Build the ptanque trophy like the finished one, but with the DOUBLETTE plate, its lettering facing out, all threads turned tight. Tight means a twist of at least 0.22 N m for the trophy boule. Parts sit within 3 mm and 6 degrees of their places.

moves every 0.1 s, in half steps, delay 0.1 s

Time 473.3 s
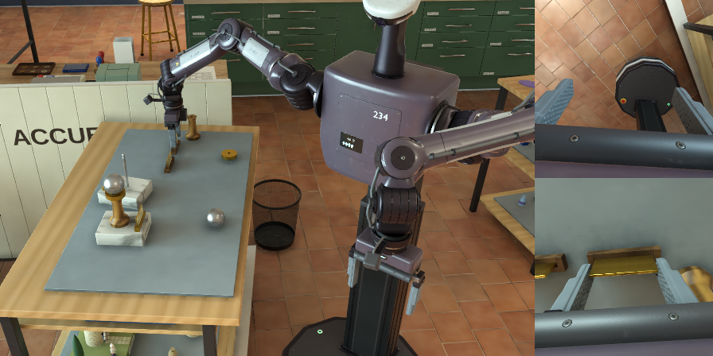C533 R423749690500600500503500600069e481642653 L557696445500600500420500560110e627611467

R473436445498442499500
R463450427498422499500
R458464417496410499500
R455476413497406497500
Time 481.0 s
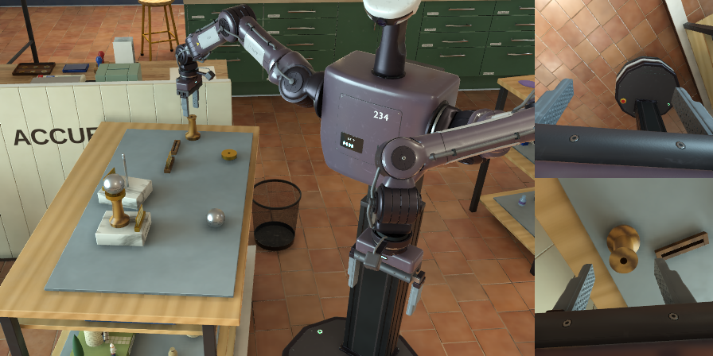C533 R436733712500600500465500406066e482631650 L557697444500600500420500560110e627611467

hold
hold
hold
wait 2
R502498501
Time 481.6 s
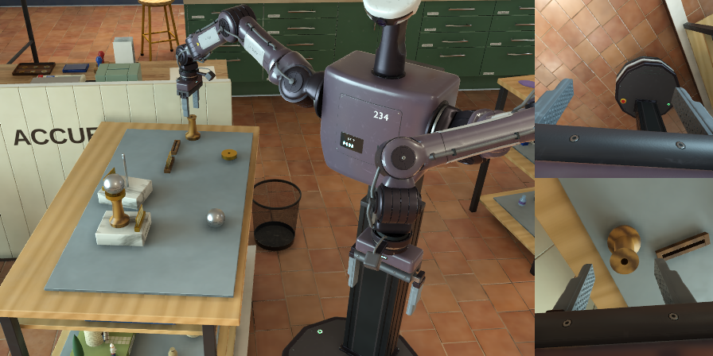C533 R436733712500600500465500406066e482631650 L557696444500600500420500560110e627611467

hold
hold
R503524499500500500486
R501548496
R501548498
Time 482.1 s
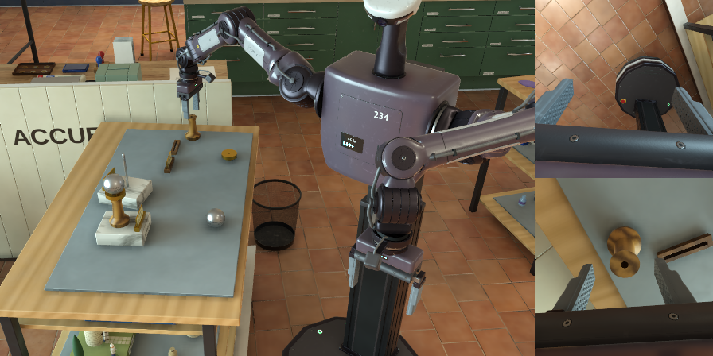C533 R436737712500600499465500406066e482633651 L557696444500600500420500560110e627611467

R502534501
R502516501
R504502501
hold
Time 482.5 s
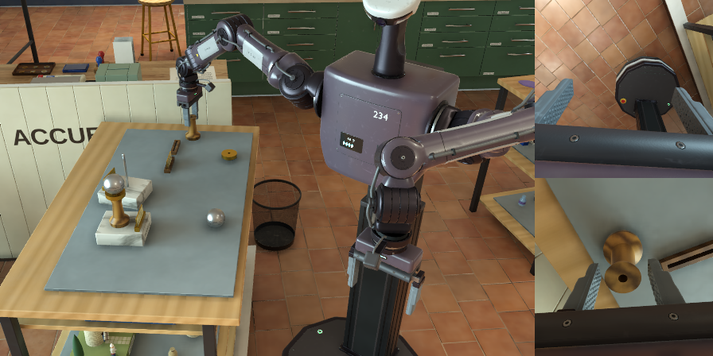C533 R435743712500600500465500406052e481638652 L557696445500600500420500560110e627611467

R503498499500500500460
R503498499500500500460
R503498499500500500462
hold
